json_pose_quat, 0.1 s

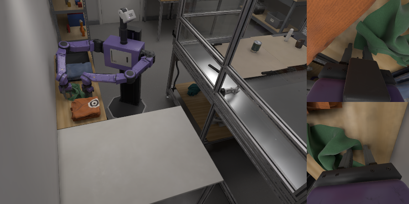R 551 -301 19, -4 4 -100, 63 -78 -6, 34. L 489 -149 18, -2 -5 -100, -36 -93 6, 35. Base. Camera 1665 659 1329, -70 -15 -70, -28 96 7
{"right": {"position": [0.551, -0.301, 0.019], "rotation": [0.028, -0.942, -0.334, 0.012], "gripper": 0.034}, "left": {"position": [0.489, -0.149, 0.018], "rotation": [0.028, 0.983, -0.183, -0.005], "gripper": 0.035}, "base": [0.000, 0.000, 0.000]}

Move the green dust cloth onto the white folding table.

{"right": {"position": [0.550, -0.300, 0.014], "rotation": [0.028, -0.942, -0.334, 0.011]}, "left": {"position": [0.488, -0.149, 0.014], "rotation": [0.028, 0.983, -0.183, -0.004]}}
